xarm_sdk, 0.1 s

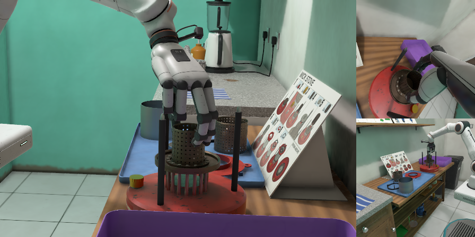R 753 -267 193, 0 0 -100, 63 -78 0, 85, tips 21 13 177, 33 120 178, 9 120 178, -14 57 93, -30 56 84. Camera 901 -1369 492, -15 96 -24, 99 16 3
arm.set_servo_cartesian([753.5, -266.5, 193.3, 179.9, -0.1, 38.8])
arm.set_gripper_position(532)
arm.move_thumb(21.3, 12.9, 176.6)
arm.move_index(33.4, 119.5, 178.1)
arm.move_middle(9.3, 119.6, 177.9)
arm.move_ring(-14.0, 57.1, 93.2)
arm.move_little(-30.5, 55.9, 83.6)

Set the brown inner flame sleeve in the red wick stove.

arm.set_servo_cartesian([753.6, -265.8, 215.2, 179.9, -0.1, 38.8])
arm.set_gripper_position(405)
arm.move_thumb(21.3, 24.9, 176.7)
arm.move_index(33.4, 107.5, 178.1)
arm.move_middle(9.3, 107.6, 177.8)
arm.move_ring(-14.0, 57.1, 93.1)
arm.move_little(-29.4, 55.1, 84.3)
